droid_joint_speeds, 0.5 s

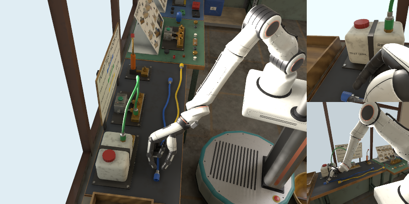R joints -47 40 113 -1 -30 68, 484 557 54, -12 65 -75, 98 18 -1, 5, tips 22 47 175, 23 86 176, 9 62 104, -14 58 92, -30 56 83. Torso joints 573. Camera 352 1202 1115, 18 -67 -72, -95 -30 4

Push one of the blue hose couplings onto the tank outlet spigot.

[-0.04, 0.18, -0.13, 0.11, -0.05, -0.04, 0.90, -0.003, -0.032, 0.010, -0.006, 0.031, 0.010, 0.000, 0.000, 0.008, 0.000, 0.000, 0.008, 0.000, -0.001, 0.008, 0.000]
